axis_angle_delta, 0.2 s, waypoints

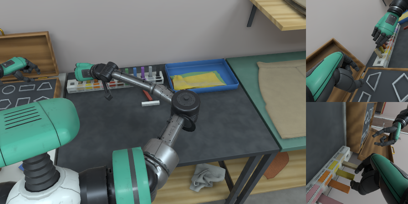R 719 -63 893, 86 3 -51, -4 100 -2, 11, tips 15 28 124, 15 65 126, 6 43 74, -10 40 66, -22 39 59. L 695 143 926, 31 -36 -88, -58 67 -47, 12, tips 15 -28 125, 16 -67 126, 6 -43 74, -10 -40 66, -22 -39 59. Base. Camera -183 -200 1593, 69 -13 -72, -18 -98 1

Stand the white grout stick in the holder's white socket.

right position: -0.6 0.1 0.8; rotation: 0.61 -0.03 -0.79 0.9; gripper: 1.2; thumb: 0.0 0.0 0.0; index: 0.0 0.1 0.0; middle: 0.0 0.0 0.0; ring: 0.0 0.0 -0.1; little: 0.0 0.0 0.0
left position: 0.0 0.0 0.0; rotation: 0.45 -0.72 -0.52 0.8; gripper: 1.3; thumb: 0.0 0.0 0.0; index: 0.0 0.0 0.0; middle: 0.0 0.0 -0.1; ring: 0.0 0.0 0.0; little: 0.0 0.0 0.0
base: 0.0 0.0 0.0
